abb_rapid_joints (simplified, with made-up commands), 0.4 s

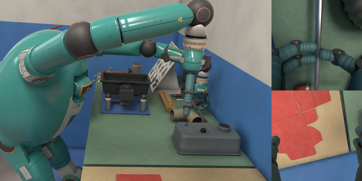R joints 132 70 -91 59 108 -105 -73, 590 -363 302, 0 0 -100, 0 100 0, 126, tips 0 -75 146, 12 74 147, -12 74 147. L joints 105 49 -86 46 -80 81 -146, 671 283 32, 0 0 -100, -96 -27 0, 1, tips 0 11 128, 12 -8 130, -12 -7 130. Torso joints 408. Base. Camera 564 -1116 572, -15 94 -32, 98 18 7
T_ROB_R: MoveAbsJ [132.5,70.4,-90.8,58.6,108.2,-105.2,-72.8], v10, fine, tool0;
T_ROB_R: g_MoveTo 126.1;
T_ROB_R: Set_thumb [0.0,-74.9,145.6];
T_ROB_R: Set_index [11.5,73.7,146.7];
T_ROB_R: Set_middle [-11.5,73.7,146.7];
T_ROB_L: MoveAbsJ [105.4,49.0,-85.8,45.7,-79.8,80.7,-145.6], v10, fine, tool0;
T_ROB_L: g_MoveTo 1.1;
T_ROB_L: Set_thumb [0.0,10.5,128.1];
T_ROB_L: Set_index [11.5,-7.9,130.3];
T_ROB_L: Set_middle [-11.5,-7.4,130.0];
Set_torso [408.2];
Set_base [0.0,0.0,0.0];

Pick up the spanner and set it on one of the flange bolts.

T_ROB_R: MoveAbsJ [132.1,70.4,-90.9,58.7,108.3,-104.9,-72.8], v10, fine, tool0;
T_ROB_R: Set_index [11.5,73.6,146.8];
T_ROB_R: Set_middle [-11.5,73.6,146.8];
T_ROB_L: MoveAbsJ [111.7,63.3,-86.4,71.1,-78.0,84.6,-133.2], v300, fine, tool0;
T_ROB_L: g_MoveTo 0.0;
T_ROB_L: Set_thumb [0.0,-9.3,113.1];
T_ROB_L: Set_index [11.5,10.4,117.6];
T_ROB_L: Set_middle [-11.5,10.7,117.4];
Set_torso [409.5];
Set_base [-0.3,0.1,0.0];
